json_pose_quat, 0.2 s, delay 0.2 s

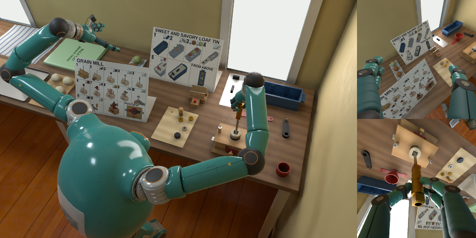R 570 -201 296, 18 26 -95, -77 63 3, 12, tips 0 -16 145, 12 14 146, -12 13 147. L 341 366 512, 79 -7 -61, -22 -96 -18, 126, tips 0 75 145, 12 -74 147, -12 -74 147. Base. Camera -245 -669 1338, 43 46 -77, 69 -72 -4
{"right": {"position": [0.570, -0.201, 0.296], "rotation": [0.140, -0.421, 0.892, 0.082], "gripper": 0.012, "thumb": [0.000, -0.016, 0.145], "index": [0.012, 0.014, 0.146], "middle": [-0.012, 0.013, 0.147]}, "left": {"position": [0.341, 0.366, 0.512], "rotation": [0.032, -0.887, 0.142, -0.439], "gripper": 0.126, "thumb": [0.000, 0.075, 0.145], "index": [0.012, -0.074, 0.147], "middle": [-0.012, -0.074, 0.147]}, "base": [0.000, 0.000, 0.000]}

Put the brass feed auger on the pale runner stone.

{"right": {"position": [0.571, -0.201, 0.256], "gripper": 0.000, "thumb": [0.000, -0.005, 0.140], "index": [0.012, 0.006, 0.143], "middle": [-0.012, 0.004, 0.143]}, "left": {"position": [0.341, 0.365, 0.512], "rotation": [0.031, -0.887, 0.142, -0.439]}}
